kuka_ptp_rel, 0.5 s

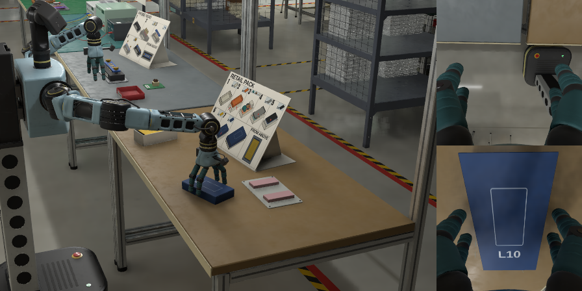R joints 103 67 -116 63 101 -80 152, 498 -538 31, 0 0 -100, -93 -37 0, 108, tips 19 -62 131, 19 62 131, -19 62 131, -19 -62 131. L joints -37 87 66 123 104 -115 123, 330 386 198, 0 0 -100, 0 -100 0, 112, tips 19 66 131, 19 -66 131, -19 -66 131, -19 66 131. Torso joints 593. Base. Camera -232 -2322 962, 37 85 -38, 92 -39 1

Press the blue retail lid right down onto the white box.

R: PTP_REL {A1 -0.32, A2 -0.03, A3 0.06, A4 -0.04, A5 0.02, A6 0.26, A7 0.00}
R: GRIP(102.9)
R: SET_thumb({thumb_x 0.0, thumb_y 4.0, thumb_z 0.0})
R: SET_index({index_x 0.0, index_y -2.9, index_z -0.1})
R: SET_middle({middle_x 0.0, middle_y -2.9, middle_z -0.1})
R: SET_ring({ring_x 0.0, ring_y 3.9, ring_z -0.1})
